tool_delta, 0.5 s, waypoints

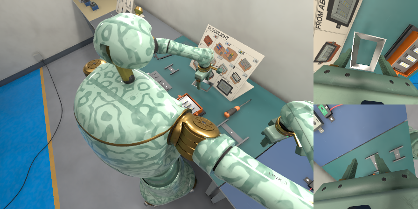R 339 665 241, 0 100 1, -96 0 -28, 52. L 155 772 677, 1 100 0, -69 1 -73, 79. Base. Camera 855, -14 81 57, 98 18 0

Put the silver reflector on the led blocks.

R500500500 L506601472499499519497 B500500500
